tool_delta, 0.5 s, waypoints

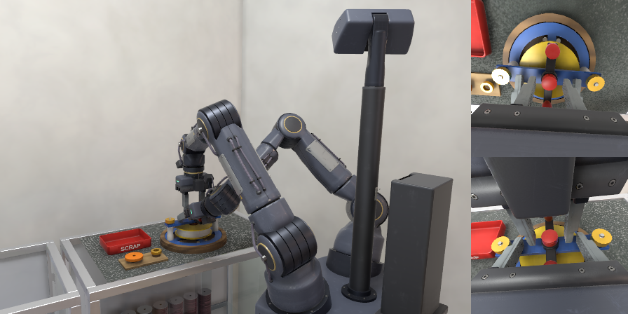R -132 427 1270, -48 47 74, 84 0 54, 90. L -133 411 1274, 0 100 1, 84 0 54, 45. Base. Camera 516, 0 18 98, 100 -1 0

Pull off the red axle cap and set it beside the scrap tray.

R488501505500496500500 L501499501500499499460 B500500500
